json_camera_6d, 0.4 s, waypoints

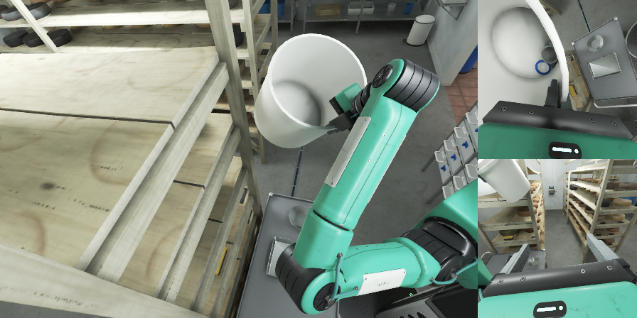R 882 -234 698, -86 -11 50, 34 -85 40, 110. L 232 -78 585, -18 20 96, 54 84 -7, 3. Camera 2190, -14 -61 -78
{"right": {"position": [0.882, -0.234, 0.698], "rotation": [-0.376, -0.517, -0.769, 0.341, -0.849, 0.404], "gripper": 0.110}, "left": {"position": [0.232, -0.078, 0.585], "rotation": [0.824, -0.504, 0.258, 0.537, 0.841, -0.072], "gripper": 0.003}}

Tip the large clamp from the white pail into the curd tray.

{"right": {"position": [0.882, -0.234, 0.698], "rotation": [-0.375, -0.516, -0.770, 0.341, -0.849, 0.403], "gripper": 0.110}, "left": {"position": [0.271, -0.033, 0.671], "rotation": [0.719, -0.605, 0.343, 0.690, 0.681, -0.245], "gripper": 0.000}}
